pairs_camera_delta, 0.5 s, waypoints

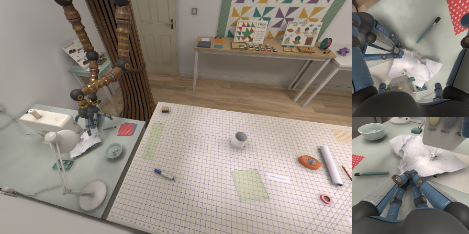R -729 84 1256, 20 94 -28, -72 33 60, 0, tips 0 -9 183, 12 -1 184, -2 8 183, -14 1 182. L -674 37 1176, -2 66 75, 99 -10 11, 195, tips 0 137 159, 138 0 162, 0 -139 162, -138 0 162. Base. Camera 1811, -4 -65 -76

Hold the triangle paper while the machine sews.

R: position x=+2 y=+2 z=-1 rotation rx=+0.1 ry=+0.0 rz=+0.7 thumb thumb_x=+0 thumb_y=+15 thumb_z=-8 index index_x=-23 index_y=+2 index_z=-11 middle middle_x=+2 middle_y=-21 middle_z=-11 ring ring_x=+20 ring_y=-1 ring_z=-11 | L: position x=+0 y=+0 z=+0 thumb thumb_x=+0 thumb_y=+1 thumb_z=+0 index index_x=+0 index_y=+0 index_z=-1 middle middle_x=+0 middle_y=+0 middle_z=+0 ring ring_x=+0 ring_y=+0 ring_z=+0 | base forward=+0 left=+0 turn_left=+0.0
